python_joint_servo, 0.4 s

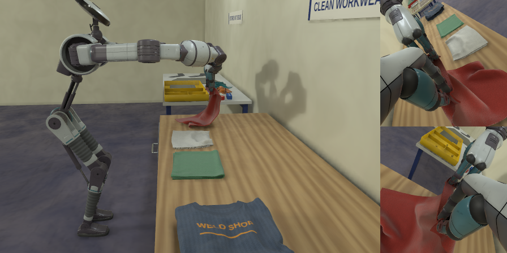R joints 120 37 -101 71 132 -64 -64, 838 -136 1045, -1 3 -100, 5 100 3, 1, tips 21 47 153, 27 69 156, 6 67 154. L joints 112 28 -87 68 119 -68 -56, 842 21 1047, -1 -3 -100, 1 100 -3, 0, tips 20 -49 154, 30 -69 155, 6 -67 156. Torso joints 466. Base. Camera 544 -2194 1417, 7 95 -29, 100 -8 0
right.servo_j([2.097, 0.643, -1.761, 1.234, 2.297, -1.121, -1.116])
right.gripper.move(0.001)
right.move_thumb(0.021, 0.047, 0.153)
right.move_index(0.027, 0.069, 0.156)
right.move_middle(0.006, 0.067, 0.154)
left.servo_j([1.962, 0.483, -1.511, 1.188, 2.074, -1.182, -0.974])
left.gripper.move(0.000)
left.move_thumb(0.020, -0.049, 0.154)
left.move_index(0.030, -0.069, 0.155)
left.move_middle(0.006, -0.067, 0.156)
torso.move(0.466)
base.move(0.000, 0.000, 0.000)

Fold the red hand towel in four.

right.servo_j([2.069, 0.616, -1.752, 1.174, 2.296, -1.128, -1.149])
right.gripper.move(0.000)
right.move_thumb(0.025, 0.073, 0.142)
right.move_index(0.029, 0.047, 0.147)
right.move_middle(0.007, 0.059, 0.150)
left.servo_j([1.950, 0.456, -1.524, 1.127, 2.084, -1.179, -1.017])
left.move_thumb(0.025, -0.078, 0.142)
left.move_index(0.029, -0.052, 0.147)
left.move_middle(0.007, -0.055, 0.150)
